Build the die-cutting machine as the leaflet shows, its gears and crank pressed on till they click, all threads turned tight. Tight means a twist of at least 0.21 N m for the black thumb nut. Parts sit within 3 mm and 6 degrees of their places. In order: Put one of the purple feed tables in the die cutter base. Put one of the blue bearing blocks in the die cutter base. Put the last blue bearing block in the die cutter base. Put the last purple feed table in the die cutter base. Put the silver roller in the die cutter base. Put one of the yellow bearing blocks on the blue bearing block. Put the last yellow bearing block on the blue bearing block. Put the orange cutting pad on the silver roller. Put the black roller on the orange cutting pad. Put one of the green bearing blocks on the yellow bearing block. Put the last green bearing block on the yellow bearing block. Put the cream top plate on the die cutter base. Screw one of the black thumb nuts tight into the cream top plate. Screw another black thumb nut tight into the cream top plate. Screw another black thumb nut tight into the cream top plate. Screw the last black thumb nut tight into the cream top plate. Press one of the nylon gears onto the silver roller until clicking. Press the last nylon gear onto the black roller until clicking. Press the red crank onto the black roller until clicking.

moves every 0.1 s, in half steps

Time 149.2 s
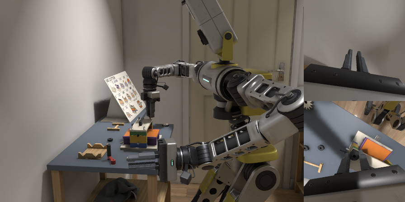C512 R493600621499600500545500411025e534549680 L482586450401500486500400500013e585545426

R500512500500624497500
R500512500500626497500
R500512500500624497500
R500512500498624499500e497494500
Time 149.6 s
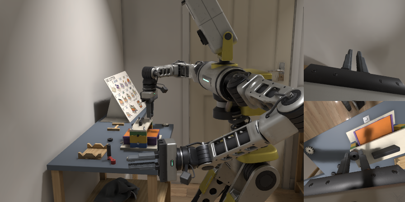C512 R492600620500600500459500409025e534549680 L482586450401500486500400500013e585545426

R500512500498626499500
R499512502501626498500
R499512502500624497500
R499512502498624499500
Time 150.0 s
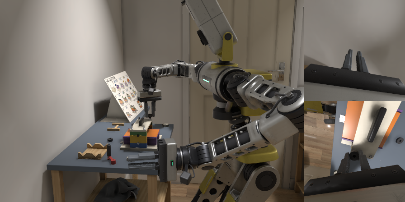C512 R492600620500600500403500476025e533549680 L482586450401500486500400500013e586545426

R499512502498624499500
R499512502500624500500
R497504500500624500500
R497498500500624500500
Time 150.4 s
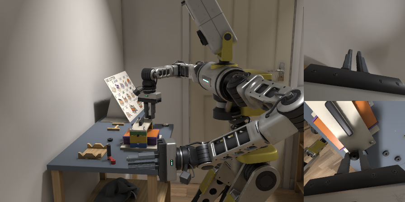C512 R492602621500600500421500561025e534549680 L481586450401500486500400500013e586545426

R497496500500624500500
R496496502500622500500
R497496503502622501500
R497496503502624501500
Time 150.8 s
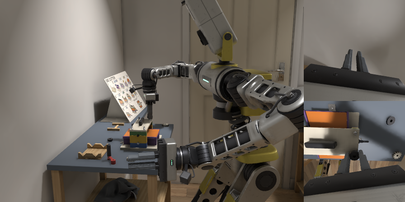C512 R492602621500600500498500600025e534550680 L481586450401500486500400500013e586545426

R497496503500624500500
R499496504502624501500e500492503
R499498504502624501500
R501496506500624500500
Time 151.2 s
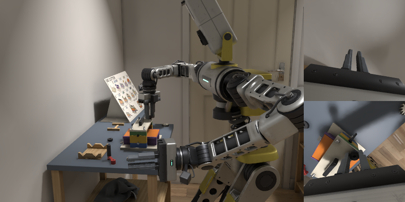C512 R492602621500600500577500563025e534549680 L481586450401500486500400500013e586545426

R501498506500622500500
R502498504501622498500
R502498504501616498500
R503496505500574500500
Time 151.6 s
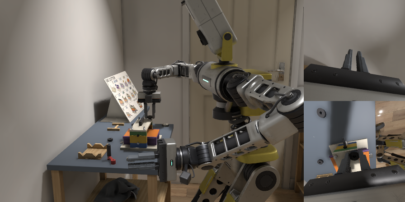C512 R492602621500600500598500481025e534549680 L481586450401500486500400500013e586545426

R503496505501528498500
hold
hold
R500496503503450500510
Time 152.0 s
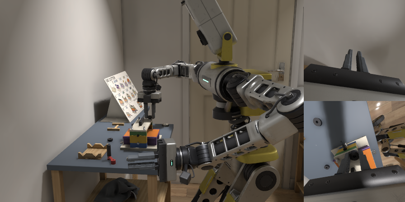C512 R492602621500600499595500469025e534549680 L481586450401500486500400500013e586545426

R499496502503400500508
R496498499500380500500
R496500499500380500500
R498500499500378500500
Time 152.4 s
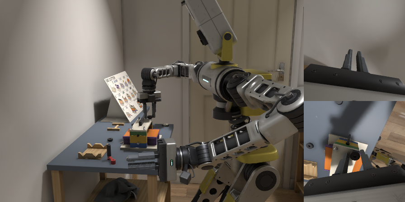C512 R492602621500600500589500546033e534550680 L481586450401500486500400500013e586545426

R498500499500378500500e497494500
R498500499500378500500
R498500499500378500500
R500500497500378500500
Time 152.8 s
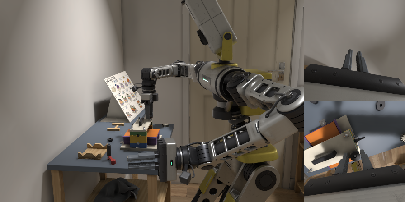C512 R491602620500600500518500598033e533549679 L481586450401500486500400500013e585545426

R500500497500380500500
R501500498500380500500
R501500498500378500500
R501500498500378500500
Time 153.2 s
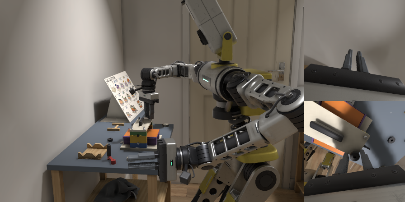C512 R491602620500600500435500576033e533550679 L481586450401500486500400500013e585545426

R501500498500378500500
R501500498500378500500
R501500498500378500500
R500500500500380500500
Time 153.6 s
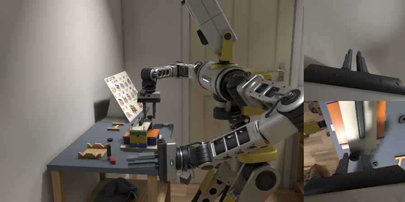C512 R492602620500600500400500496033e532550679 L481586450401500486500400500013e585545426

R502500501500380500500e502490504
R502500501500378500500
R502498501500378500500
R502500501500378500500
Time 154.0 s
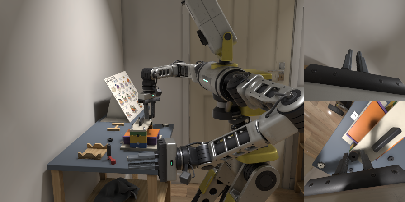C512 R492602620500600500440500420033e533549679 L481586450401500486500400500013e586545426

R502500501500378500500
R502500501500378500500
R502500501501378498500
R500500503501380498500
